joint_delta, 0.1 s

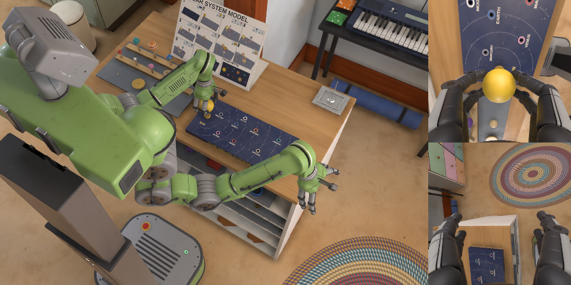R joints 52 -10 52 86 132 131 -93, 379 -574 1075, 26 -33 -91, -96 6 -29, 126, tips 18 -74 147, 18 74 147, -18 74 147, -18 -74 147. L joints -27 30 5 73 127 139 158, 541 -34 956, 0 0 -100, -100 -8 0, 41, tips 19 27 146, 18 -29 146, -18 -29 146, -18 28 146. Torso joints 822. Base. Camera -235 -610 2260, 42 30 -85, 53 -85 -3

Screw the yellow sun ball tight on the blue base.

R501499500501500500500500 L499497506497499500446485t500491497i500515496m500515496r500487496 B500500500
